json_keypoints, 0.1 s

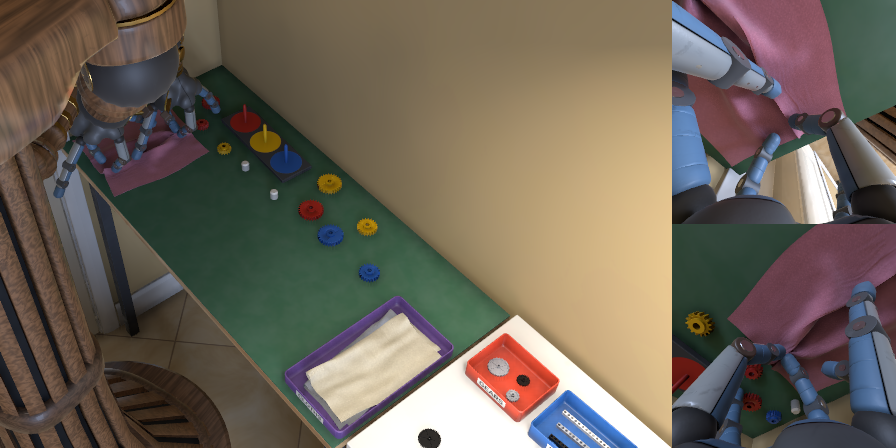R 596 204 798, 0 0 -100, 20 98 0, 0, tips 0 -10 175, 123 0 175, 0 7 173, -116 0 177. L 422 268 798, 0 0 -100, -6 -100 0, 25, tips 0 22 178, 146 0 157, 0 -22 178, -146 0 157. Base. Camera -559 -953 2297, 56 34 -75, 55 -84 3
{"right": {"points": [596.6, 204.7, 918.3, 594.2, 194.7, 798.3, 598.2, 214.3, 798.3], "thumb": [0.0, -10.1, 174.6], "index": [123.0, 0.3, 174.8], "middle": [-0.2, 7.5, 172.8], "ring": [-115.9, 0.0, 177.1]}, "left": {"points": [422.2, 268.7, 918.1, 420.8, 246.1, 798.2, 423.5, 290.8, 798.1], "thumb": [0.0, 22.4, 178.4], "index": [145.9, -0.1, 157.5], "middle": [-0.1, -21.9, 178.3], "ring": [-145.7, 0.0, 157.3]}, "base": [0.0, 0.0, 0.000]}

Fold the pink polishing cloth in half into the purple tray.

{"right": {"points": [596.8, 205.8, 922.0, 594.1, 195.8, 802.1, 598.2, 215.4, 802.0], "thumb": [0.0, -6.1, 172.6], "index": [128.9, 0.2, 170.5], "middle": [0.2, 1.9, 169.5], "ring": [-115.4, 0.0, 177.3]}, "left": {"points": [421.3, 263.7, 913.8, 419.3, 231.9, 793.8, 423.3, 295.3, 793.8], "thumb": [0.0, 33.5, 182.4], "index": [146.4, -0.1, 157.4], "middle": [0.8, -30.0, 181.5], "ring": [-145.8, 0.0, 157.2]}, "base": [0.0, -0.1, 0.000]}
